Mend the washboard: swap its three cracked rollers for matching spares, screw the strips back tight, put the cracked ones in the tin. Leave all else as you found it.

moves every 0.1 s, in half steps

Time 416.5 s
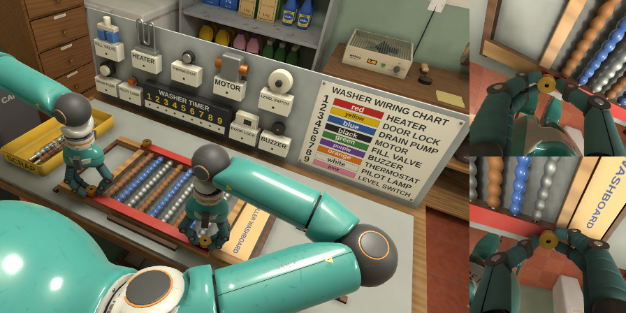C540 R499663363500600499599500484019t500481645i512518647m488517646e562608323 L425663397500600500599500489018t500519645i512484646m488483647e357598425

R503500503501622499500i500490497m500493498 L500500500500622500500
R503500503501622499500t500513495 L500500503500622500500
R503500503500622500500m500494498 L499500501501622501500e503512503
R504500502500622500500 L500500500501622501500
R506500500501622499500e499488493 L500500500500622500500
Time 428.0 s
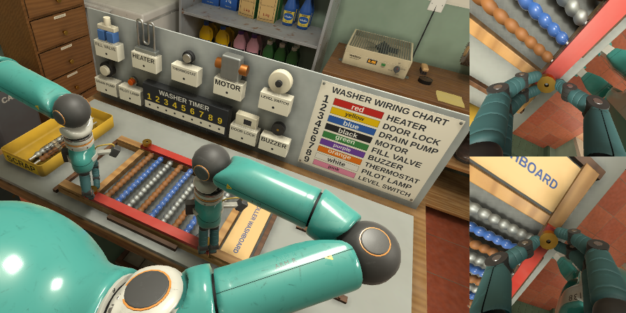C540 R500663364500600500508500400018t500482645i512517647m488516646e561605322 L425663397500600500513500401017t500518645i512484646m488483646e357602426

R503500500500622500500 L500500503501620501500
R504500499500620500500 L500500503501620501500
R503500497501620499500i500490497e499488493 L500500503500620500500e497510503
R501500499501620499500 L500498503500620500500
R501500499500620500500t500509497i500492498m500494499 L500498503501620501500t500490496i500508497m500505498
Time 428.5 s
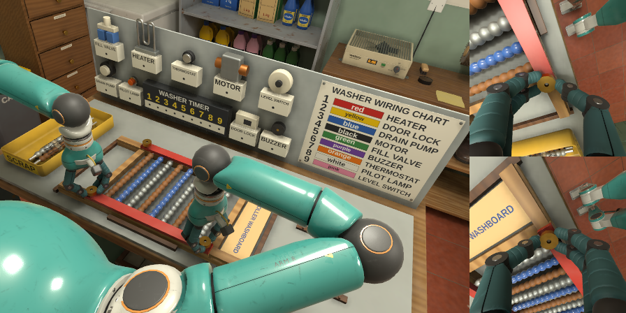C540 R500663364500600500414500449018t500482645i512518647m488516646e561603321 L425663397500600500417500444017t500518645i512483646m488483646e356605427

R501500499501620501500t500503499i500497499m500498499 L501500504501622501500t500497499i500503499m500502499e501512504
R500500497500604500500t500499500i500501500m500501500 L501500501500606500500t500501500i500499500m500499500
R501498499500522500500t500498500i500502500m500502500 L501498501501522499500t500502500i500498500m500498500
R500496500500434500500t500497500i500503500m500503500e499496499 L500496500500432500500t500503500i500497500m500497500
R500498500500390500500t500496500i500504500m500504500 L501496499499388499500t500504500i500496500m500496500
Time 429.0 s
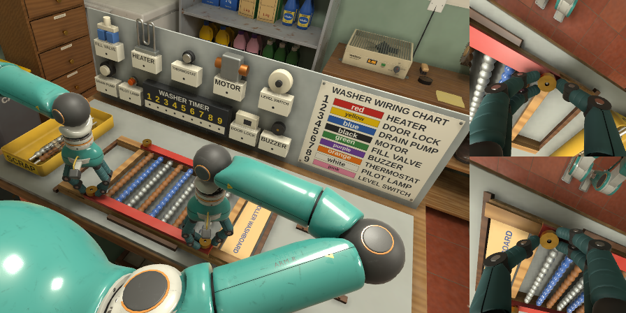C540 R500663364500600500401500487023t500480645i512520647m488519646e561602320 L425663398500600500402500482023t500521646i512480647m488481646e357607427

R500498500500380500500t500496500m500505500 L501498499499380499500t500505500i500495500m500495501e498480494
R499500501499380499500t500497500 L500500500500380500500i500496500
R499500501499380499500t500498500 L501500499500380500500
R499500501500380500500e501506504 L501500499499380499500m500499500e499484493
R499500501499378501500 L501500499499380499500
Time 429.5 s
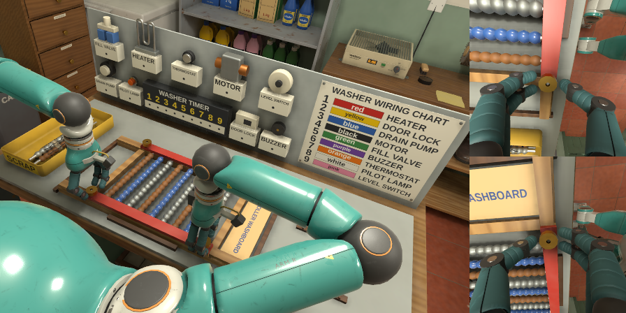C540 R500663364500600500456500410031t500476645i512523647m488524646e561604321 L425663397500600500461500408032t500525646i512476647m488477647e357603426

R500500500500378500500 L500500500500380500500
R500502500500380500500e501508504 L500500500500378500500e499488496
R499500499500380500500 L501500501499378499500
R499498499499380499500 L501500501499380499500e498484494
R499500499499378499500 L501500501500380500500
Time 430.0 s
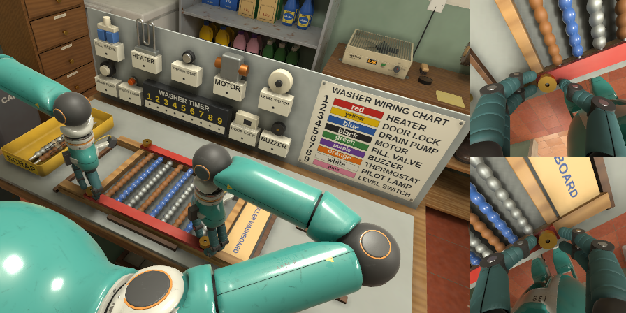C540 R500663364500600500569500428031t500475645i512523647m488524646e561607322 L425663397500600500573500432032t500526646i512476647m488477647e356599425

R500500500500378500500e498508504 L500498500500378500500
R500500500500380500500 L500500500500380500500
R499500499500380500500 L501500501500380500500
R499502499497380500500e501508501 L501502501499380499500e498486494
R501500499499380499500 L499500501499378499500
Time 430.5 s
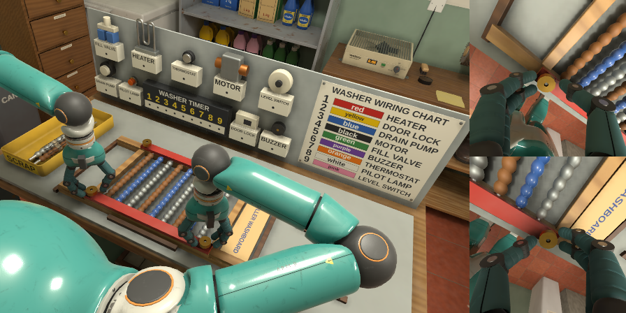C540 R500663364500600500595500530031t500475645i512523647m488524646e562609323 L426663398500600500594500535032t500526646i512476647m488477647e356595424

R501498499500380500500 L499498501500380500500
R501500499500378500500 L499498501500380500500e500486494
R501500499499380501500 L500500500500380500500
R500500500499380501500e500504500 L499500499500380500500
R500500500500380500500 L497502500499380499500
